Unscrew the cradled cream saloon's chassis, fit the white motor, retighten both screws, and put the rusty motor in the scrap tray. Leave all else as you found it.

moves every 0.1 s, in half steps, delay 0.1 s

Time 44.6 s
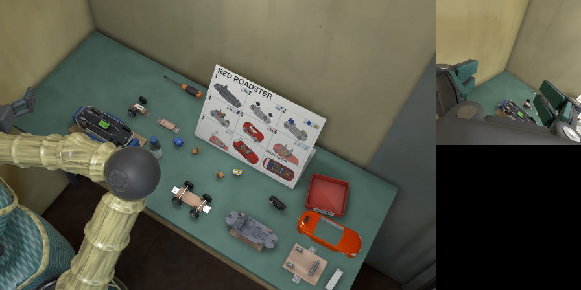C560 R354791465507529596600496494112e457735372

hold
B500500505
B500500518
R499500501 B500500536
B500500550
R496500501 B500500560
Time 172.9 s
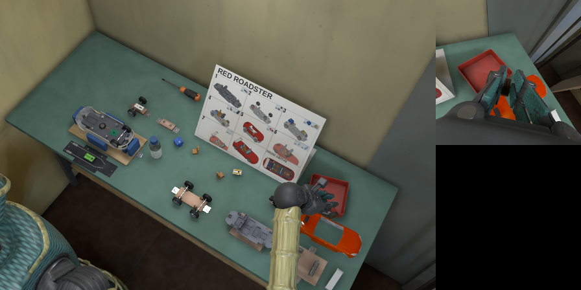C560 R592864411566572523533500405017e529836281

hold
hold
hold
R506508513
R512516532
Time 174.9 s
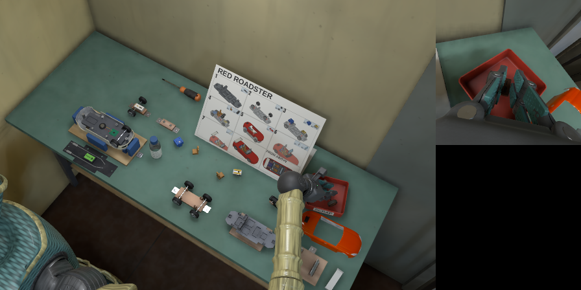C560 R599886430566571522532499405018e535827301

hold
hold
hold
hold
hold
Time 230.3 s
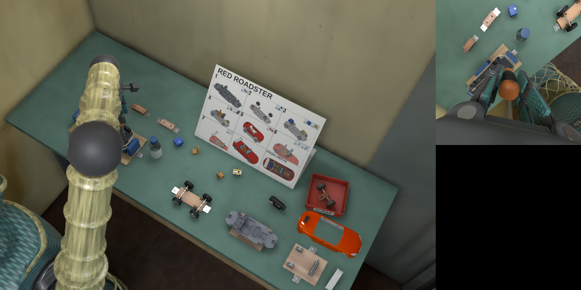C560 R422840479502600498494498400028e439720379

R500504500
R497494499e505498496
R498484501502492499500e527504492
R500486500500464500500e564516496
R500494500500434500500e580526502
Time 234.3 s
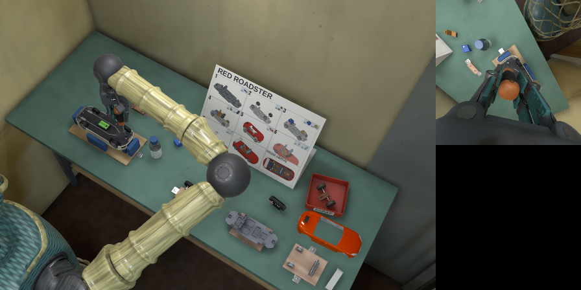C560 R423840480498600499400498490028e510786396

R498502501500574500500
R498502501500592500500
R498502501500600500500
R498502501500602500500
R498502501500600500500
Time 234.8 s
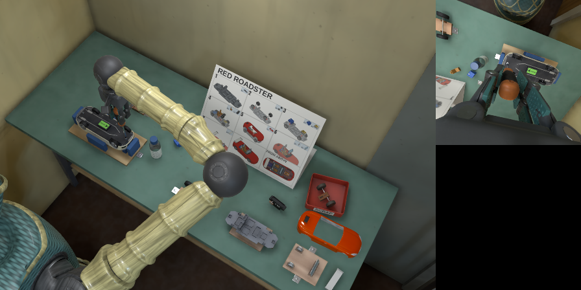C560 R423840480498600500419498559028e507777393

R498502501500600500500
R498502501500600500500
R498502501501602502500
R498502501503602501500
R499502503502600499500
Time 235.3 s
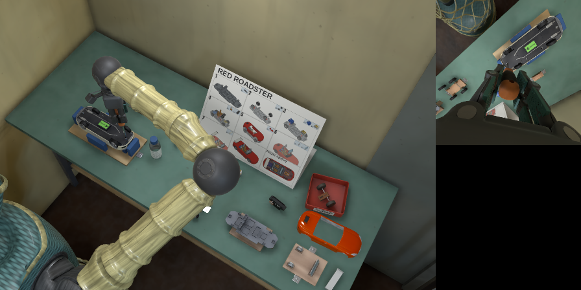C560 R423840479499600501503499600028e501765389

R499502503500600500500
R499502503501602502500
R498502501503602501500
R498502501502600499500
R499502503502600499500
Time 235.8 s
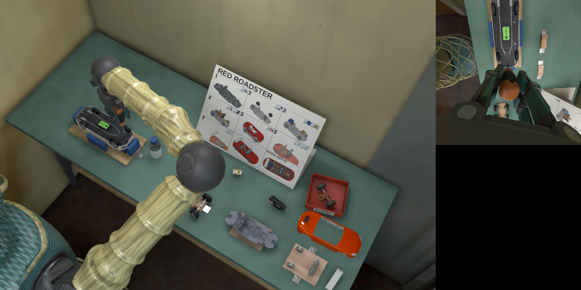C560 R423840479501600501584498554028e491752385

R499502503500600500500
R498502501502602499500
R498502501502600499500e433444488
R498502501502600499500
R496504502499600498500
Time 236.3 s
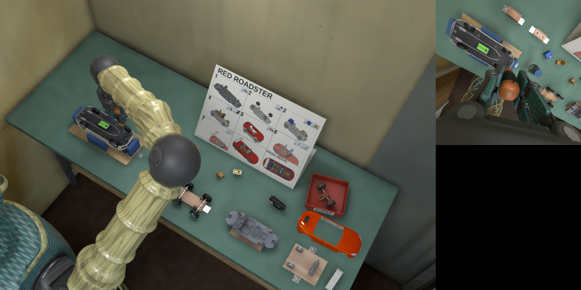C560 R423840479502600500592498462028e477738382

R496504502499602498500
R498504501502602499500
R498504501502600499500e414458492
R498504501500600500500
R496504502499602498500
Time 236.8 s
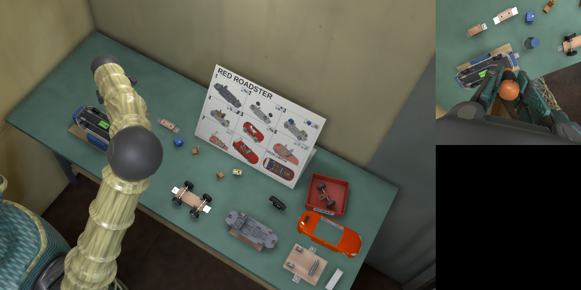C560 R423840479501600498522498402028e456726380

R496504502501596497500
R498504501501558497500
R498504501502518499500
hold
hold
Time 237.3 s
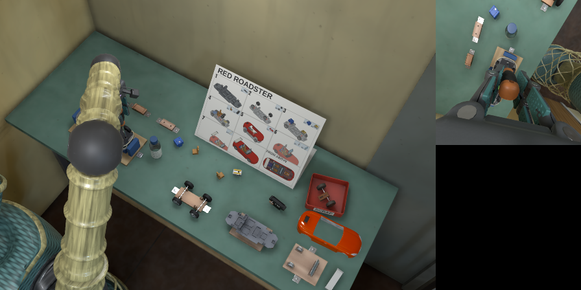C560 R423840480500600497458498409028e440720379

R498494501
R498484501500494500500e525504491
R500484500500464500500e564516496
R502492499500432500500e581526502
R500496500500416500500
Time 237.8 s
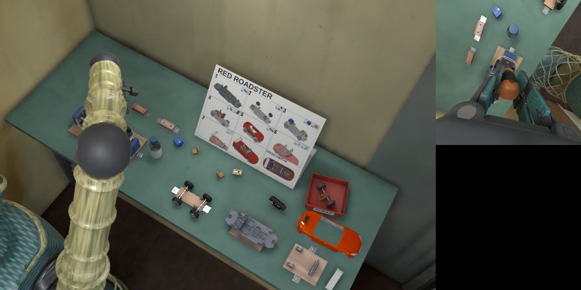C560 R422838480501600498469498405028e446722378

R498496501500404500500
R498496501500398500500
R500498500500394500500
R500498500500394500500
R500498500500394500500
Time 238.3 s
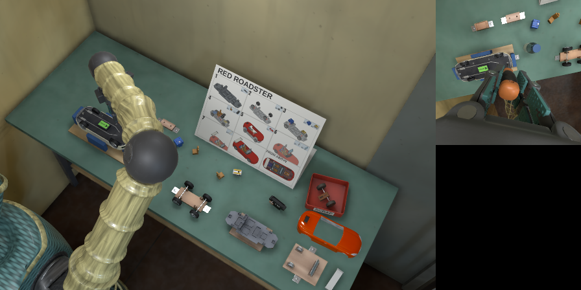C560 R423837480502600499556498417028e469732380

R500500500500396500500e564548511
R500500500500394500500
R498500501500392500500
R500500500500394500500
R500500500500398500500e542544510
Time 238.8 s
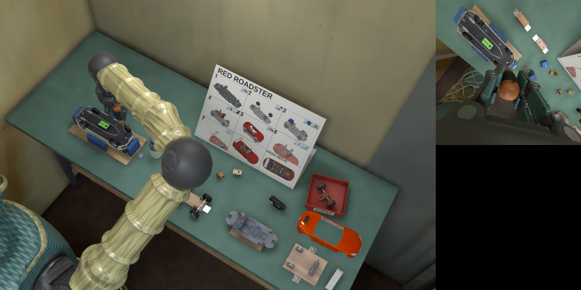C560 R422837480502600501600498504028e487746383

R500500500500406500500e527530506
R497500499500408500500
R498500501500404500500
R501500502500398500500
R500500500500394500500
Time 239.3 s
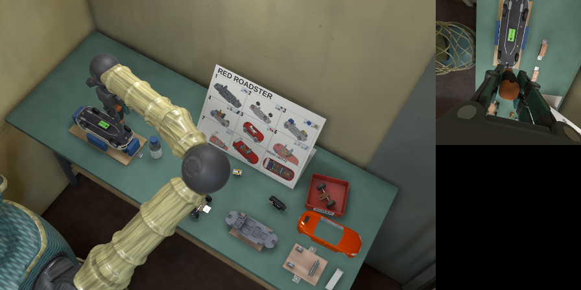C560 R423837480500600502556498583028e497758386

R499500498500394500500
R500500500499394498500
R500502500499396498500
R498502501500394500500
R498500501500394500500
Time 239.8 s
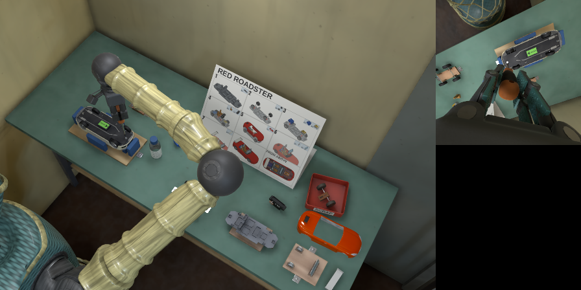C560 R423837480499600501460498592028e505772391

R500500500500394500500
R500500500500402500500
R500500500500438500500
hold
hold
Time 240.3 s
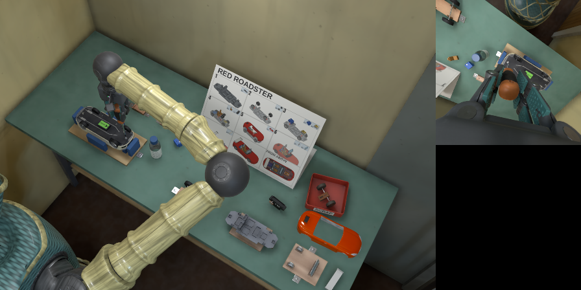C560 R423837480498600499404498528028e509782395

hold
R499506498502500499500
R499512498
R499516498
R499516498500504500500
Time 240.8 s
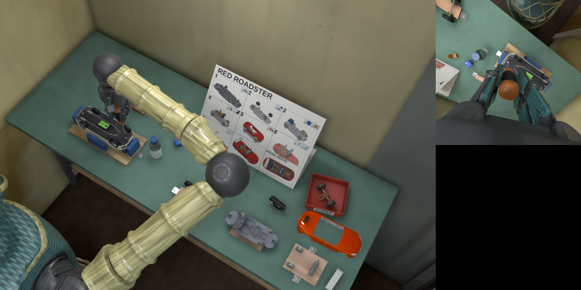C560 R423838480498600500404498527028e509783395

R500510500500526500500
R498504501500552500500
R498500501500576500500
R498500501500592500500
R498502501500600500500
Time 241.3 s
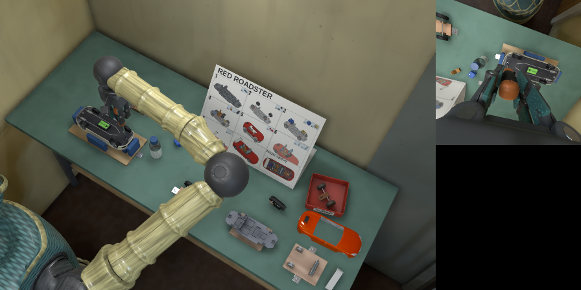C560 R423840480498600501420498560028e508779394

R498502501500602500500
R498500501500602500500
R498502501501600502500
R500502500501602502500
R498502501500602500500
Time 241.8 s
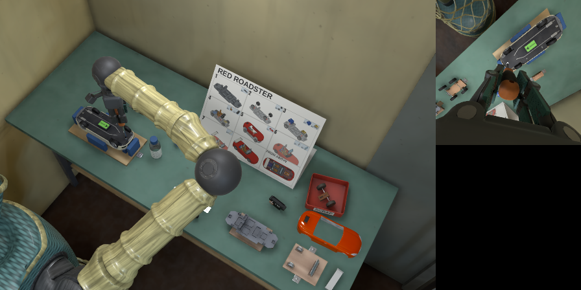C560 R423840480499600502503498600028e502767390

R498502501500602500500
R498502501500602500500
R498502501502602499500
R498502501502602499500
R499502503500602500500
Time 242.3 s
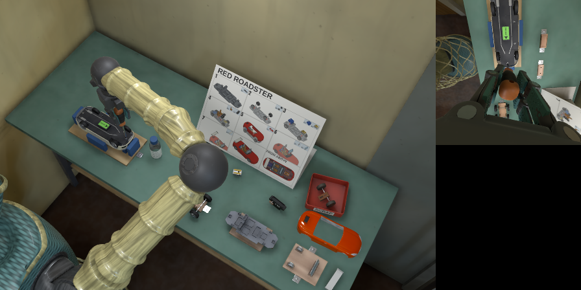C560 R423840479501600501585498553028e493754386

R499502503500602500500
R498502501502604499500
R497502499502602499500
R498502501502602499500
R498502501500594500500
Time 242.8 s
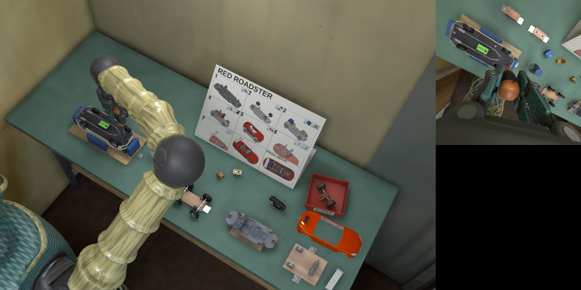C560 R423840479502600500591498460028e479740383

R498502501500558500500
R498502501502520499500
hold
hold
R498492501
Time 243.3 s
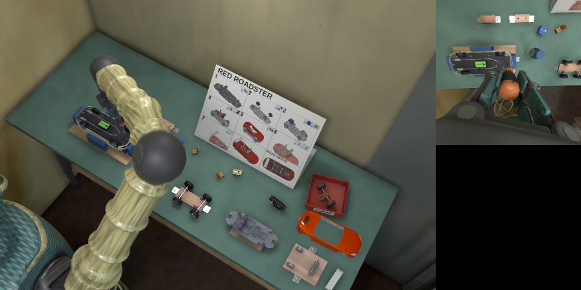C560 R423840479502600499564498423028e471734381

R498482501502492499500
R500484500502454499500
R500492500500412500500e553538507
R503498501497394499500
R501496502499392498500
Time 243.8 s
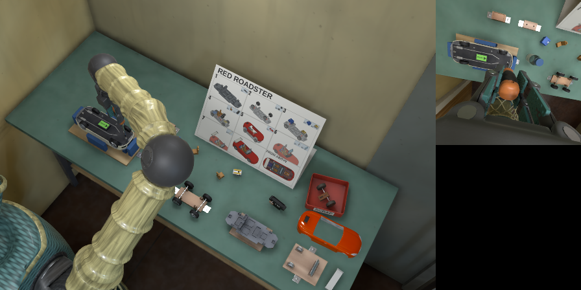C560 R422838480502600500586498449028e477738381

R498496501500392500500
R500498500500392500500
R502500499500392500500
R500500500500392500500
R498498501500392500500
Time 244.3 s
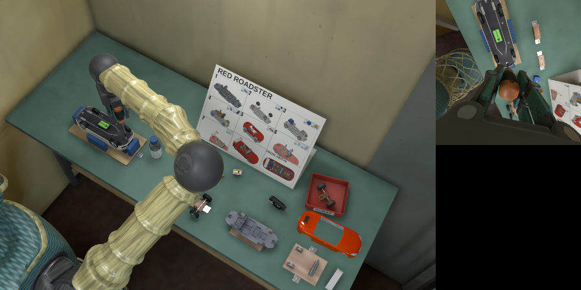C560 R423837480502600502588498548028e493753385

R498500501500392500500
R500500500499394498500
R500500500499392498500
R498500501500392500500
R500500500500392500500
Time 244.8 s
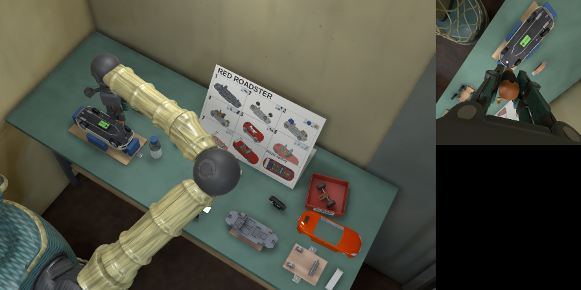C560 R423837480500600502504498600028e503767389

R500500500500390500500
R498500501500400500500
R498500501500438500500
R500500500500478500500
hold
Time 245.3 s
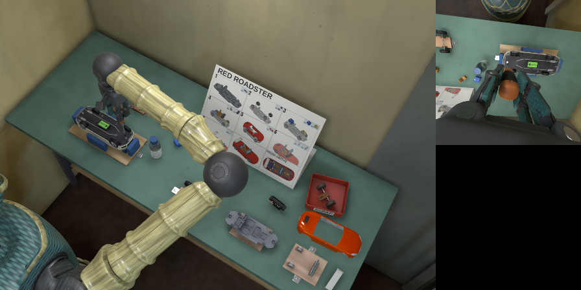C560 R423837480498600501426498567028e508779393

hold
R499508498
R498514496499502498500
R499516498
R498516501500506500500
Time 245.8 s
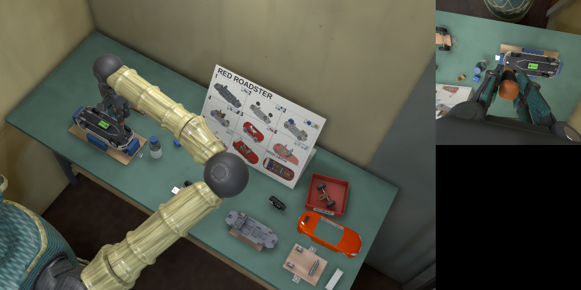C560 R423839480498600501425498566028e508779393

R498510501500526500500
R500502500500550500500
R500502500500574500500
R500502500500592500500
R498502501500598500500
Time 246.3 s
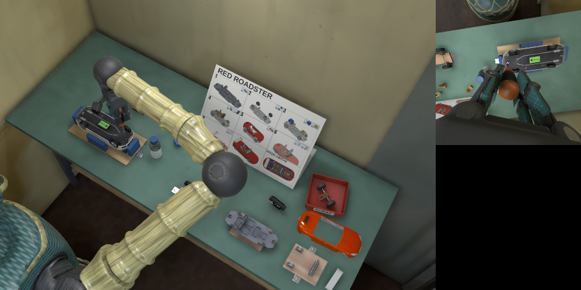C560 R423840480498600501453498588028e507776392

R498502501500600500500
R498502501500602500500
R500502500500602500500
R498502501500600500500
R498502501500600500500
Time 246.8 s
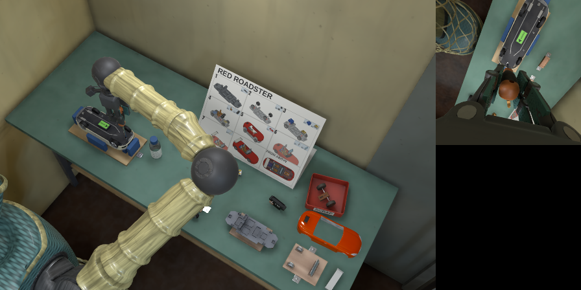C560 R423840479500600502545498589028e500763388

R498502501500600500500
R498502501500600500500
R498502501500600500500
R498502501500600500500
R498502501500600500500
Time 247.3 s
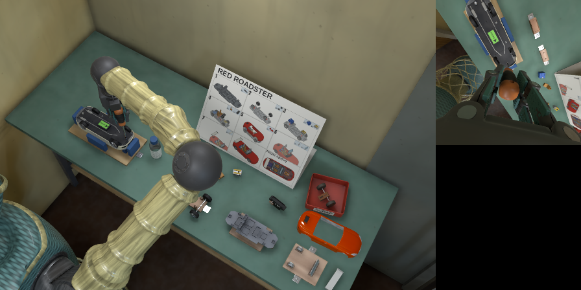C560 R423840479502600501599498514028e489750385

R498502501500594500500
R498502501499558498500
hold
hold
R502502499
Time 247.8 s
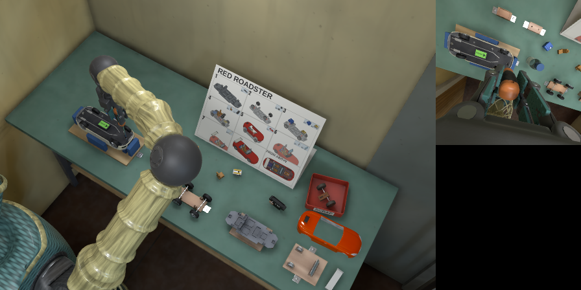C560 R423840480503600499588497452028e479741383

hold
R500492500
R500484500500492500500
R500484500502454499500
R500492500502412499500
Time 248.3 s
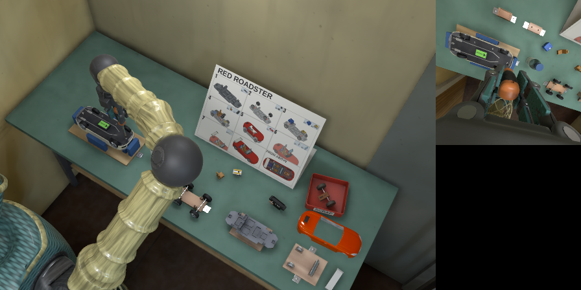C560 R423839480502600500589498454028e480741382

R501496502499396498500
R501498502499394498500
R498496501500392500500
R499496498500390500500
R502498499500392500500
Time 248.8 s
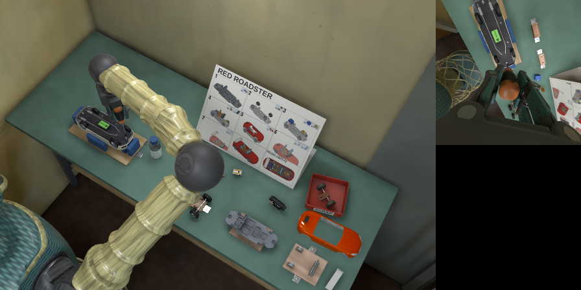C560 R423837480502600502590497544028e493754385

R500500500500392500500
R498500501499392498500
R498500501499392498500
R498500501500392500500
R500500500500392500500
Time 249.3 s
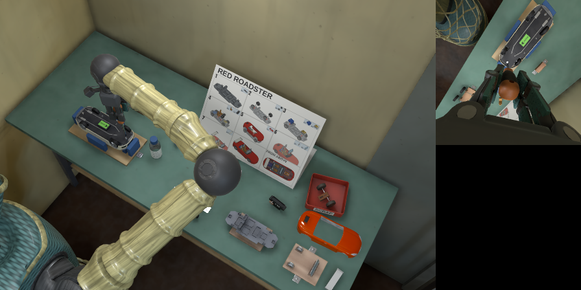C560 R423837480500600502508498600028e503768390

R502500499500394500500
R498500501500396500500
R498502501499398498500
R500500500499400498500
R498500501500432500500
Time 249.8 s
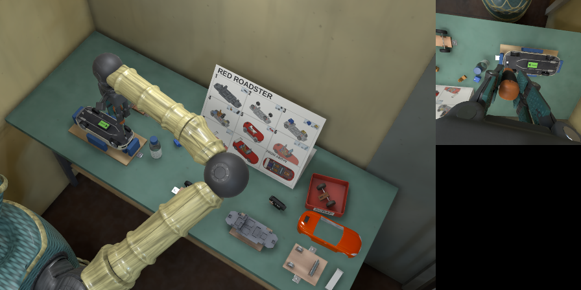C560 R423837480498600501420498560028e509780394

R498500501500474500500
hold
hold
R500506500
R499514498
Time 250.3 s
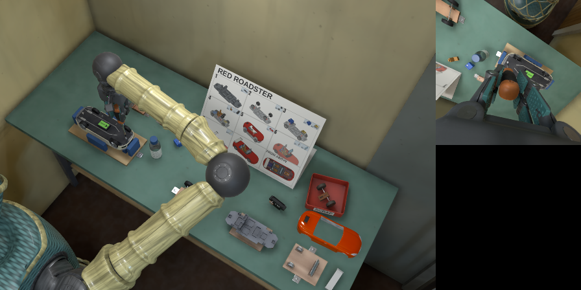C560 R423837480498600500406498533028e509784395

R499516498
R500516500500504500500
R500510500500526500500
R500504500500552500500
R498502501500574500500
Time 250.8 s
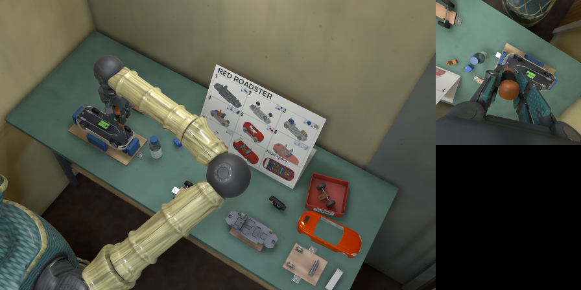C560 R423841480498600500409498541028e510784395

R498502501500588500500
R498502501500596500500
R498502501500596500500
R498502501500596500500
R498502501500596500500
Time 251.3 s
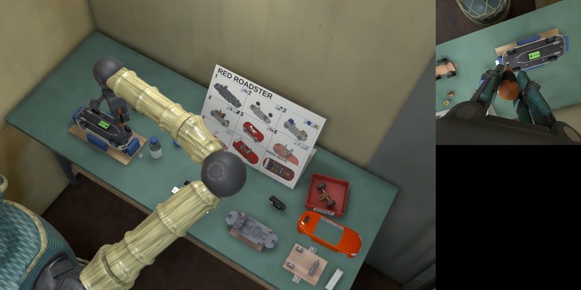C560 R423841480499600501468498595028e506774392

R498502501500598500500
R500502500500598500500e477462488
R498502501500596500500
R498502501500588500500
R498502501502556499500
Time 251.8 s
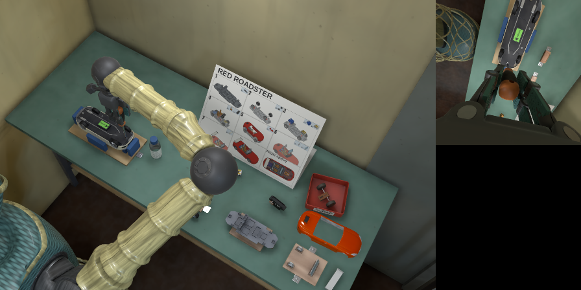C560 R423841480500600502556498583028e500763388

hold
R501502502
hold
R499502503502508499500
R499502503502544499500
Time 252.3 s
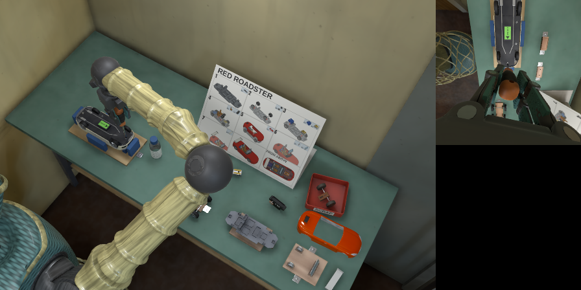C560 R423841479501600501575498566028e497759387

R499502503500584500500
R498502501502602499500
R498502501502606499500
R498504501502608499500
R501504502502602499500
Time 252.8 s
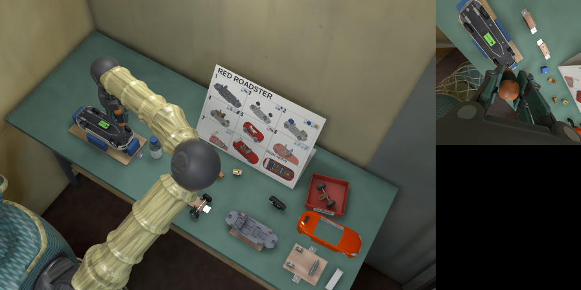C560 R423841479502600500600498499028e489749385

R501504502502564499500
hold
R501504502502506499500
hold
hold
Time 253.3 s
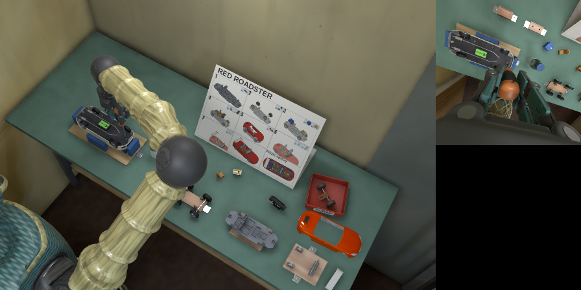C560 R423841479501600499588498453028e482743383

R499504503501546497500
R499504503501582497500
R498504501501562497500
hold
R501504502502506499500
